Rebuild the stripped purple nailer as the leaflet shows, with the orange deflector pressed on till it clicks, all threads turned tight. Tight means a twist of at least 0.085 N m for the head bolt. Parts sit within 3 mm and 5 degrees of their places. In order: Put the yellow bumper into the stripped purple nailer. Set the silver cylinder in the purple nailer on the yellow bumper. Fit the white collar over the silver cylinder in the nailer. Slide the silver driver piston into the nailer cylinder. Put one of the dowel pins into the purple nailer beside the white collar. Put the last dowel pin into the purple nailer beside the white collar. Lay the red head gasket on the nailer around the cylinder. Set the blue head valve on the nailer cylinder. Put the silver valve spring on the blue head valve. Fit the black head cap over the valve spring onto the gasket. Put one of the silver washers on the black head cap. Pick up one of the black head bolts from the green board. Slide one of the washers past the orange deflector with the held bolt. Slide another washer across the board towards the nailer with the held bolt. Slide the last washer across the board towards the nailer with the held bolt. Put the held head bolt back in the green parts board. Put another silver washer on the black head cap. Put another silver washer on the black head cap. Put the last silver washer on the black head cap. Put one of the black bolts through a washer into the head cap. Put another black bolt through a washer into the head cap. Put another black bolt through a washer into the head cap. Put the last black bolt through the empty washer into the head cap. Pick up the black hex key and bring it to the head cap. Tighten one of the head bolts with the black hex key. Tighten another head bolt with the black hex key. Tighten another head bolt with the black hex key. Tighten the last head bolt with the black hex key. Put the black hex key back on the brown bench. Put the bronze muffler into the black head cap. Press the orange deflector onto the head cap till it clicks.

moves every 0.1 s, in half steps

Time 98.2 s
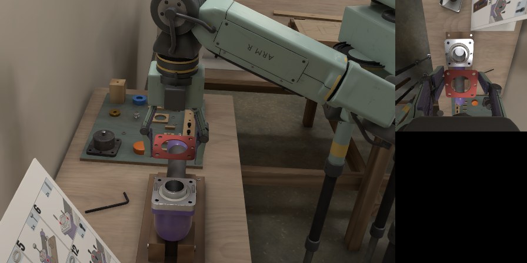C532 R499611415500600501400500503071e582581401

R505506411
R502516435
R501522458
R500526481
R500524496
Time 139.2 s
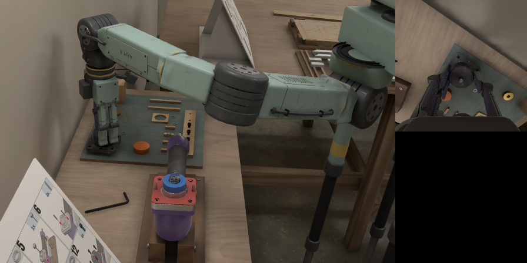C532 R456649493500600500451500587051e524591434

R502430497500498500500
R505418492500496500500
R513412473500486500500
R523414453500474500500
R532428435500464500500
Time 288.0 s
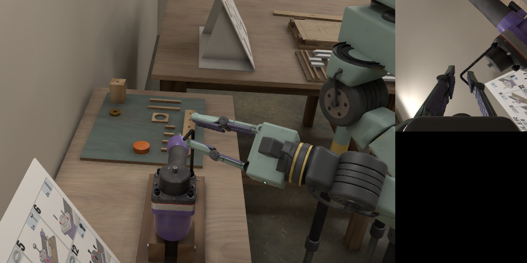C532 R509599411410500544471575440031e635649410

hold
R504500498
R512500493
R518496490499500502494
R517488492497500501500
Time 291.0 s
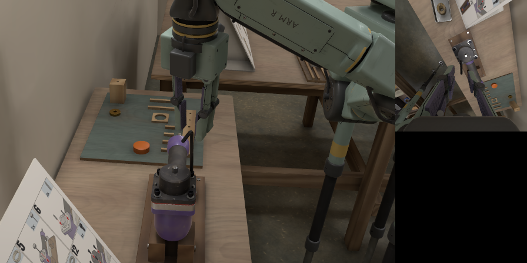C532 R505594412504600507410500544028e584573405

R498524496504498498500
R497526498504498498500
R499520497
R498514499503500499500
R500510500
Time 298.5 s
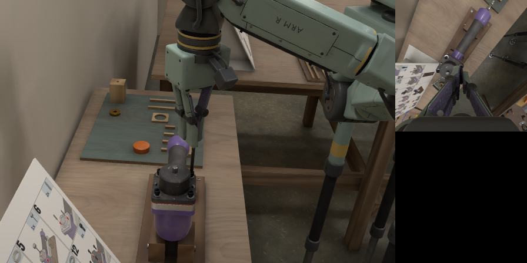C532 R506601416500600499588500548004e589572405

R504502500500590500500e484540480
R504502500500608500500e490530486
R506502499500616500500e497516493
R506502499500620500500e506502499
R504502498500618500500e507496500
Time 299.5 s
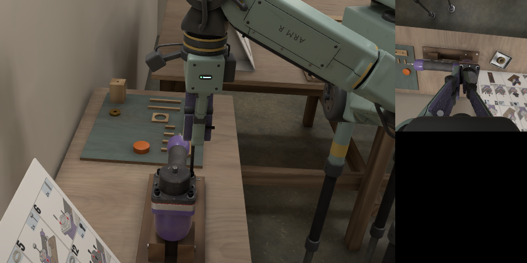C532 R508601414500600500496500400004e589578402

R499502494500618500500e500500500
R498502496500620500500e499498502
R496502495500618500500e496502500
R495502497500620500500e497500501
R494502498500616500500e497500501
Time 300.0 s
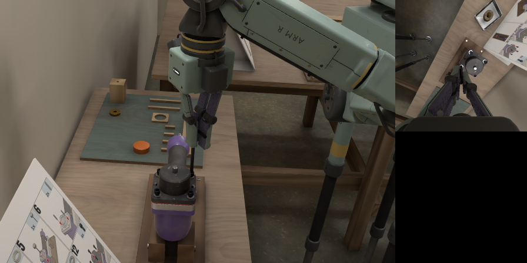C532 R507601413500600500409500458004e588577402

R494502498500620500500e496502500
R494502501500618500500e497498501
R494502501500618500500e494504498
R495502504500618500500e497500501
R495502504500620500500e494506498
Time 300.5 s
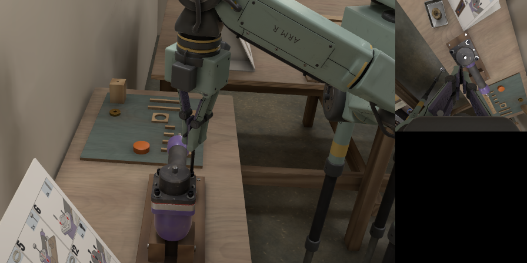C532 R505601413500600500421500562004e587577402

R497502505500620500500e497502501
R497502505500616500500e492510497
R498502503500600500500
R498500503500576500500
R499496502502534501500
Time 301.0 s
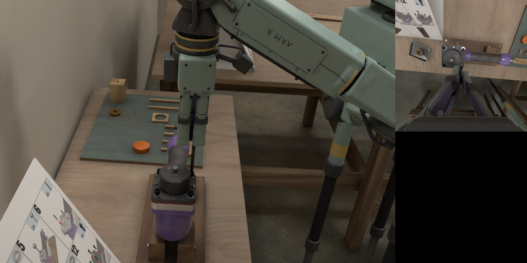C532 R505601414500600500497500600004e584581401

R500490500500494500500
R501488498500462500500
R501492498500442500500e513474509
R502498497500418500500e523466512
R503500495500396500500
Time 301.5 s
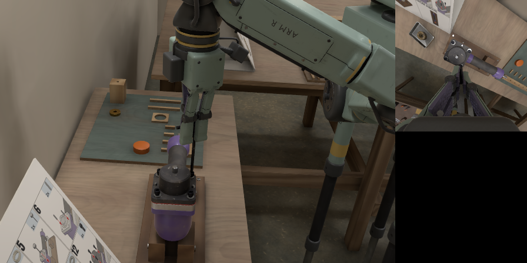C532 R505599414500600500448500585004e586576403

R503500495500384500500e520474513
R505498496502382501500
R504498498499380502500e511488505
R506500499500382500500e505504496
R504502500500380500500e506500499
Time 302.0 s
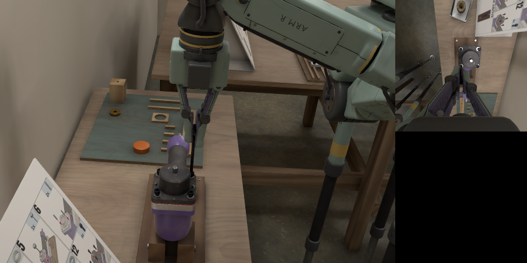C532 R506599413500600500400500493004e590571405

R506500502500384500500e506502499
R505498503500382500500e503502499
R505500503500382500500e503502499
R504500505501380498500e499504497
R502500504502382501500e496508495
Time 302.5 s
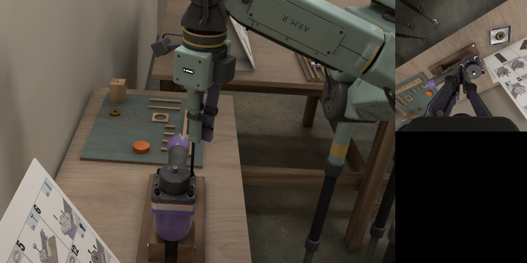C532 R507599414500600500460500408004e591572405

R501500506500378500500e502498501
R501500506500380500500e502498501
R498498506500380500500e497500501
R497500505500382500500e499498502
R497500505500382500500e497498501
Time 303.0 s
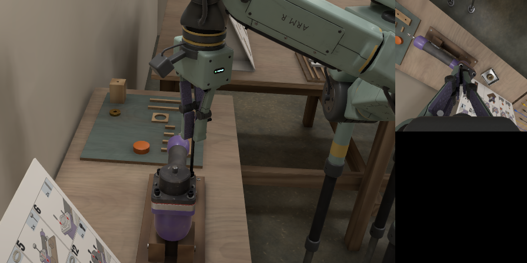C532 R507599415500600500564500423004e591572405

R497500505500384500500e497498501
R496500502500382500500e494500501
R494500501500382500500e494500501
R493500500500378500500e498494503
R494500498500384500500e500488507
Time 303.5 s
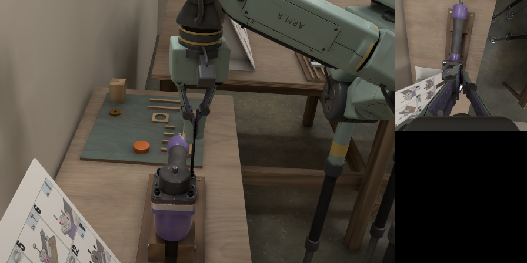C532 R506599416500600500598500522004e589571405

R497500498500412500500e501494503
R498500499502440501500e494512494
R498504499502470501500
R498510499500490500500
R500510500
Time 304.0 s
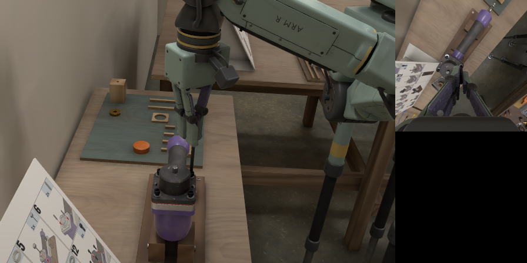C532 R505600415500600500583500556004e589572405

R502508501
R500504500
hold
hold
R502502501500528500500
R503502502500562500500e490528486
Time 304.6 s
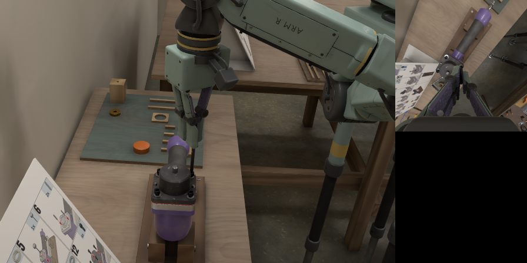C532 R506601416500600500587500550004e589573404

R503502502500590500500
R504502500500608500500e495520490
R506502499500618500500e499512494
R506502499500618500500e504504498
R504502498500618500500e508494503
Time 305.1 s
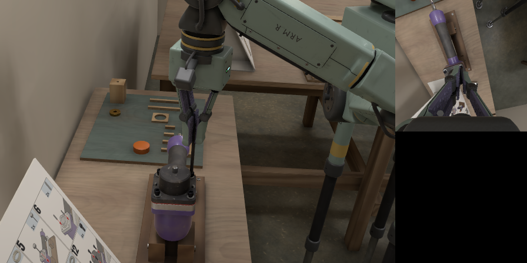C532 R507601416500600500590500457004e588578402

R504502498500618500500e503500499
R503502495500620500500e503500499
R502502494500618500500e501502498
R502502494500618500500e501502498
R499502494500618500500e500500500
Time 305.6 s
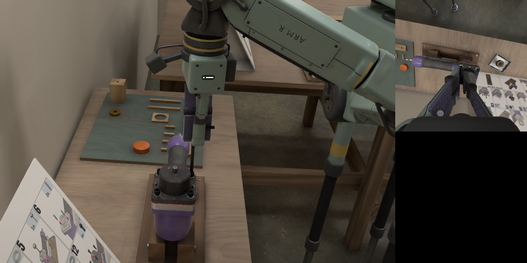C532 R508601414500600500503500400004e589578402

R499502494500616500500e497504498
R496502495500618500500e497500501
R496502495500618500500e496504500
R495502497500620500500e497500501
R494502498500620500500e497498501
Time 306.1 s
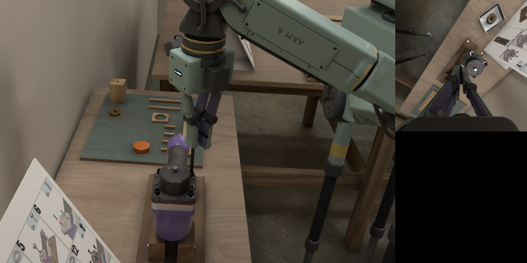C532 R507601413500600500419500441004e588578402

R494502498500618500500e496500500
R494502501500620500500e497498501
R494502501500620500500e496504500
R495502504499620502500e496498502
R495502504500616500500e497500501
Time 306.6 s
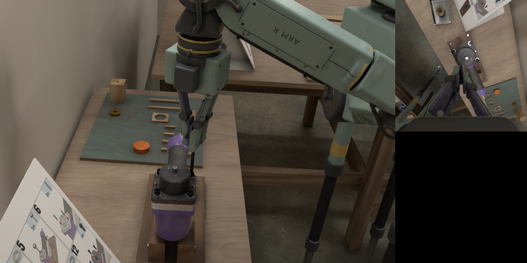C532 R506601413500600500415500553004e587578402

R497502505500620500500e497498501
R497502505500614500500
R497502505500600500500
R498500503500574500500e488522492
R499496502500532500500
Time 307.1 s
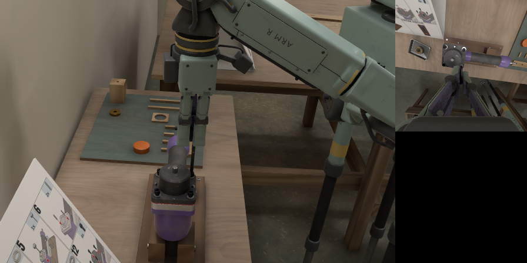C532 R505601414500600500493500600004e584581401

R500490500502494501500
R501488498502464501500
R501492498500444500500
R502498497500418500500
R502500497500394500500e525460516
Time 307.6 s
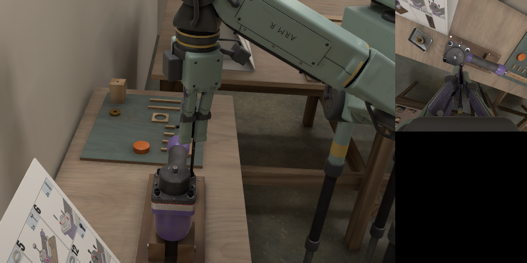C532 R505599414500600500466500594004e586577402

R503500495500384500500e522462517
R505498496500382500500
R505500496500380500500e509492504
R506500499500384500500e503510495
R504500500500384500500e506502499
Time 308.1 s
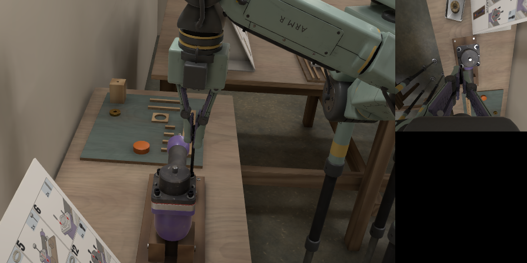C532 R506599413500600500400500505004e590572405

R506500502500380500500e506500499
R505500503500380500500e504504498
R505500503500382500500e503502499
R502500504500382500500e501504498
R502498504500384500500e503500499
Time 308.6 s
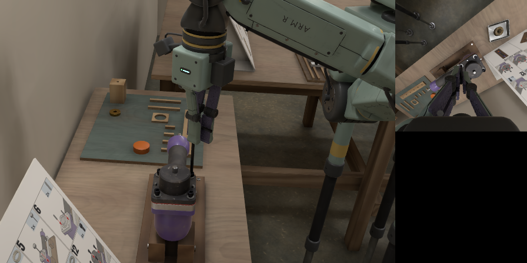C532 R507599414500600500450500413004e591572405

R501500506502380501500e502498501
R501500506502378501500e501502498
R500500504500380500500e501496503
R497500505501380498500e496496502
R497500505500382500500e494504498
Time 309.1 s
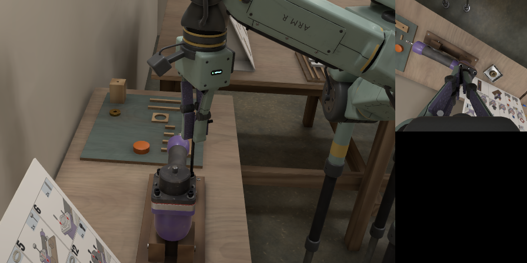C532 R507599415500600500555500416004e591571405

R495500504500382500500e499496502
R496500502500384500500e494498501
R494498501500380500500e494502498
R494500501500380500500e496498502
R496500500500386500500e498490506
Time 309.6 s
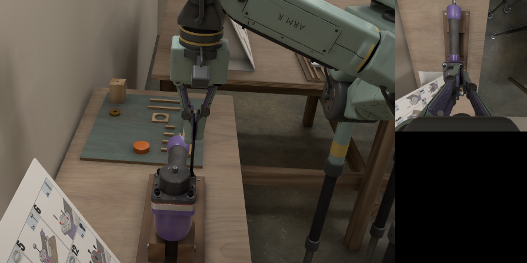C532 R506599416500600500600500510004e590571405

R496500500500410500500e498496503
R497500498500438500500e493510496
R498506499500470500500
R500508500500490500500
R502508501500498500500
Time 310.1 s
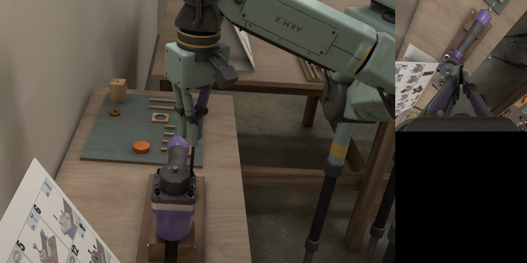C532 R505600416500600500583500556004e589572405

R500508500
hold
hold
R502502501500528500500
R502502501500562500500e488528485
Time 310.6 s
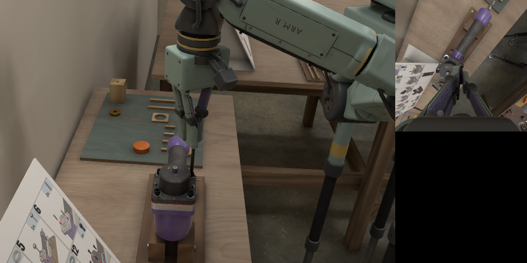C532 R506601416500600500587500550004e589573404

R504502500500590500500
R504502500502608501500e495522490
R506502499500618500500e499512494
R506502499500618500500e504504498
R504502498500616500500e508494503
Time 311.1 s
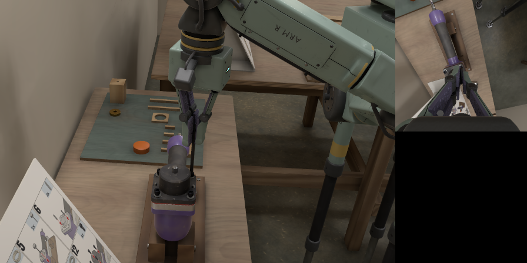C532 R507601416500600500590500457004e588578402

R504502498500618500500e504498500
R503502495500618500500e503500499
R502502494501616498500e501504498
R502502494500618500500e501502498
R500502496500618500500e503500499
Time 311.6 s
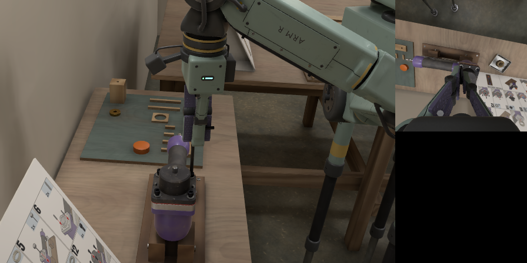C532 R508601414500600500504500400004e589578402

R499502494500618500500e500500500
R496502495500618500500e499496502
R496502495500616500500e499496502
R495502497500618500500e496502500
R494502498500618500500e499498502
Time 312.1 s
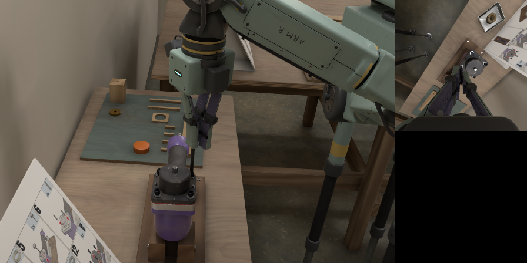C532 R507601413500600500413500451004e588578402

R494502498500618500500e494504498
R494502501500620500500e496504500
R494502501500618500500e494506498
R495502504500618500500e497498501
R495502504500620500500e496500500
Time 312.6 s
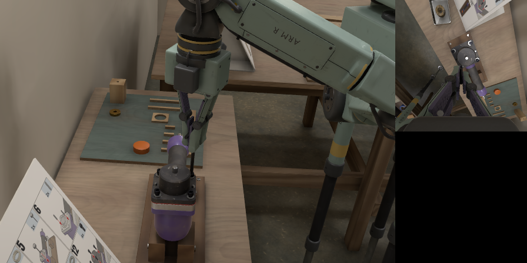C532 R505601413500600500416500554004e587578402

R497502505500618500500e497500501
R497502505500614500500
R498502503500598500500e487524491
R498500503500576500500
R499496502502532501500
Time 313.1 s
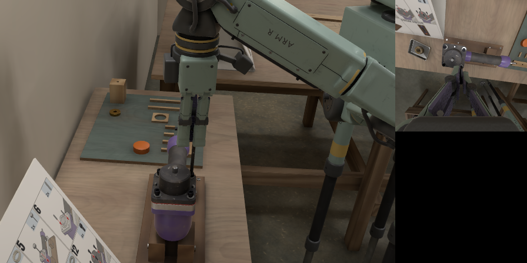C532 R505601414500600500493500600004e584581401

R500490500500494500500
R501488498500462500500
R501492498500444500500
R502498497500418500500e518470512
R503500495500394500500
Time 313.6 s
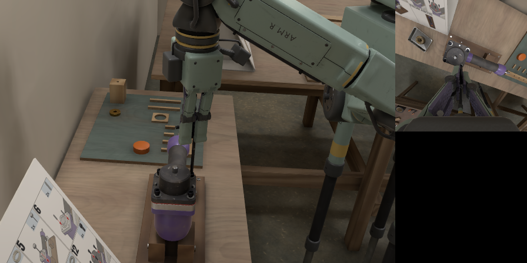C532 R505600414500600500457500590004e586577403

R505498496500384500500
R505498496501380503500e520472513
R504500498499382502500e511492502
R506502499500382500500e507498500
R504500500500380500500e504498500
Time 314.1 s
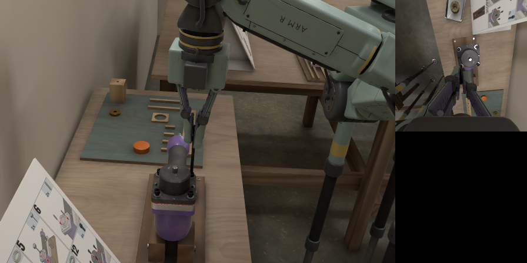C532 R506600413500600500400500505004e590571405

R504500500502380501500e502506497
R505500503502380501500e500508496
R505500503501382498500e503500499
R504500505501382498500e502500501
R502500504500382500500e502500501
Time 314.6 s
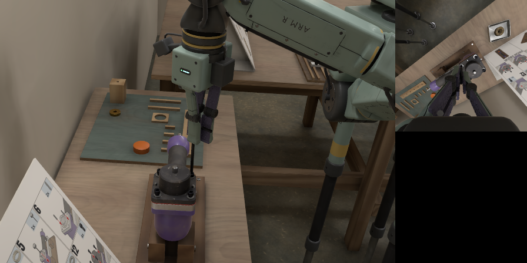C532 R507600414500600500451500413004e591572405

R502500504500382500500e503500499
R500498504500384500500e498504496
R498500506500380500500e499498502
R498502506500380500500e499498502
R497500505500380500500e496502500
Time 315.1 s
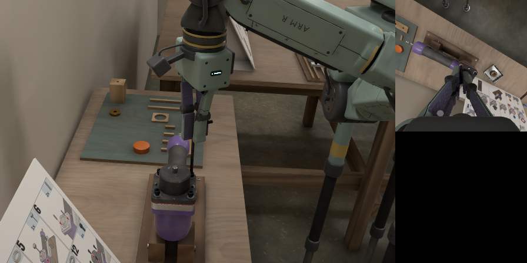C532 R507600415500600500554500416004e591572405

R495498504500380500500e496496502
R494500501500384500500e494498501
R494500501500384500500e498494503
R494500501500380500500e498496503
R496500500500384500500e498494503
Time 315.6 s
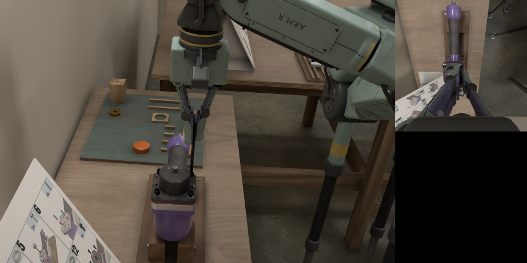C532 R506600416500600500599500510004e590571405

R496500500500410500500e497500501
R498500499500440500500e492512495
R498504499500470500500
R498508499
R500510500
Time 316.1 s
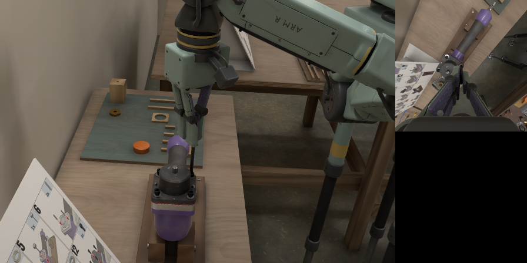C532 R505600415500600500583500556004e589572405

R500508500
R500506500
hold
hold
R502502501500528500500
R502502501500560500500
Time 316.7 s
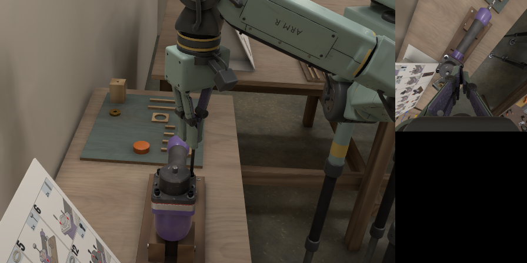C532 R506601416500600500587500550004e589573404

R504502500500590500500
R504502500502608501500e493524488
R506502499500618500500e503508495
R506502499500620500500e502504497
R504502498500618500500e506500499
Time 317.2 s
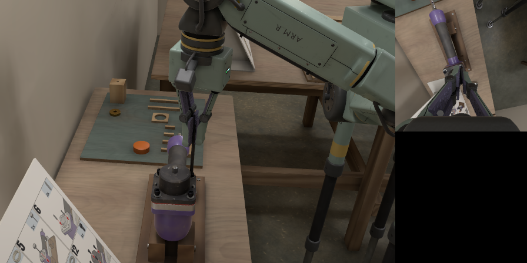C532 R507601416499600500590500457004e588578402

R505502496500620500500e499506497
R503502495500618500500e503500499
R500502496500616500500e505494503
R500502496500616500500e500500500
R499502494500618500500e500498500
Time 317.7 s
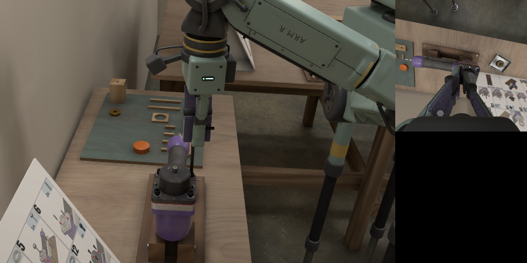C532 R508601414500600500504500400004e589578402

R499502494500618500500e497504498
R498502496500618500500e497500501
R496502495500618500500e497500501
R495502497500620500500e496502500
R494502498500620500500e497498501
